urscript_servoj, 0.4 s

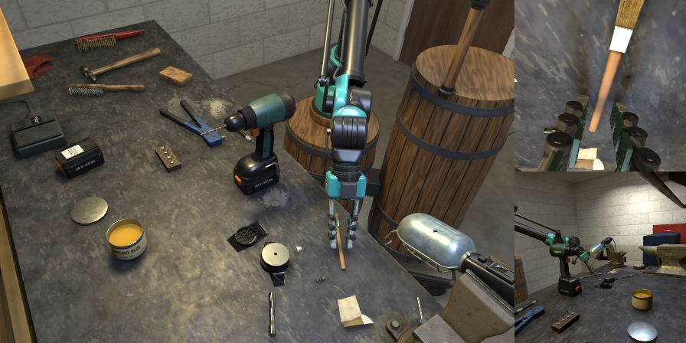R joints -94 27 117 5 62 -10, 139 733 31, -10 46 -88, -97 -22 0, 24. Camera 197 1371 829, 16 -70 -69, -97 -23 1
servoj([-1.6387, 0.4770, 2.0376, 0.0824, 1.0897, -0.1772])
rq_move(203)

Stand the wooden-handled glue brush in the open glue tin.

servoj([-1.6457, 0.5475, 2.0089, 0.0771, 1.1048, -0.1687])
